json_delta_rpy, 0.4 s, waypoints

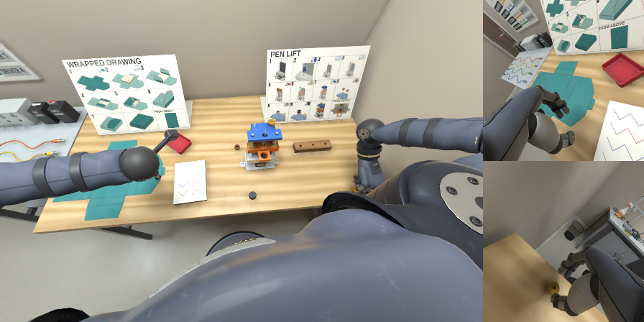R 165 -517 42, -7 0 -100, -99 10 7, 36, tips 15 21 124, 23 72 126, 6 72 126, -10 40 66, -21 40 59. L 440 160 132, 0 0 -100, -80 -60 0, 30, tips 15 -24 124, 24 -70 125, 6 -69 125, -10 -40 67, -21 -39 60. Base. Head -21 61. Camera 111 -24 642, 46 -18 -87, -36 -93 0

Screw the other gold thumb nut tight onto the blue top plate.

{"right": {"position": {"x": 1.4, "y": 0.4, "z": -24.0}, "thumb": {"thumb_x": 0.0, "thumb_y": -0.5, "thumb_z": 0.0}, "index": {"index_x": 0.0, "index_y": 0.6, "index_z": 0.0}, "middle": {"middle_x": 0.0, "middle_y": -0.1, "middle_z": 0.0}, "ring": {"ring_x": -0.1, "ring_y": -0.1, "ring_z": -0.2}, "little": {"little_x": -0.4, "little_y": 0.0, "little_z": -0.6}}, "left": {"position": {"x": 0.0, "y": -0.7, "z": 0.3}, "thumb": {"thumb_x": 0.7, "thumb_y": 0.5, "thumb_z": 0.0}, "index": {"index_x": 0.0, "index_y": -0.1, "index_z": 0.0}, "middle": {"middle_x": -0.7, "middle_y": -0.1, "middle_z": -0.1}, "ring": {"ring_x": -0.4, "ring_y": 0.2, "ring_z": -0.1}, "little": {"little_x": -0.3, "little_y": 0.3, "little_z": 1.0}}, "head": {"pan": 0.8, "tilt": -0.3}}
